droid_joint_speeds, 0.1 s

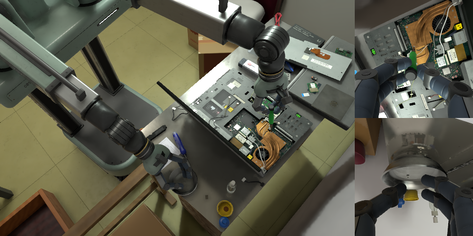R joints -3 69 73 9 -24 -103, 681 -124 36, 70 10 -71, -15 99 -1, 20, tips 0 -19 146, 12 18 147, -12 18 147. L joints 1 89 261 0 -77 56, 784 182 137, 22 1 -98, -53 -84 -12, 6, tips 0 11 146, 12 -11 146, -12 -13 146. Torso joints 636. Camera 864 -259 828, -36 32 -87, 78 62 -10

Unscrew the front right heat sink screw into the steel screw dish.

[0.00, 0.00, 0.001, 0.00, 0.00, 0.00, 0.84, 0.000, 0.000, 0.000, 0.000, 0.000, 0.000, 0.000, 0.000, 0.000, 0.00, 0.00, 0.012, 0.00, -0.01, -2.24, 1.00, 0.000, 0.028, 0.000, 0.000, -0.028, 0.008, 0.000, -0.028, 0.018, 0.000]
